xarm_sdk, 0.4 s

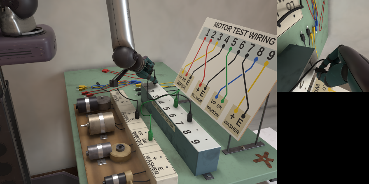R 511 -89 110, 77 -2 -64, 2 100 0, 0, tips 15 36 124, 16 57 126, 6 44 69, -10 40 61, -21 40 55. Base. Camera 148 -930 489, 30 85 -43, 94 -33 0
arm.set_servo_cartesian([511.2, -88.9, 109.7, 179.8, 50.1, 178.4])
arm.set_gripper_position(0)
arm.move_thumb(15.0, 36.1, 124.2)
arm.move_index(16.2, 56.7, 125.6)
arm.move_middle(6.5, 43.5, 68.8)
arm.move_ring(-9.7, 40.2, 60.7)
arm.move_little(-20.6, 39.7, 54.8)
base.move(0.0, 0.0, 0.0)

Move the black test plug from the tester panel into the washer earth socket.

arm.set_servo_cartesian([511.3, -88.4, 114.3, 179.8, 50.1, 178.5])
arm.set_gripper_position(3)
arm.move_thumb(16.6, 51.0, 119.7)
arm.move_index(18.4, 40.8, 120.3)
arm.move_middle(6.5, 43.6, 64.0)
arm.move_ring(-9.7, 41.3, 57.2)
arm.move_little(-20.9, 40.2, 51.7)
base.move(-0.1, -0.1, 0.0)
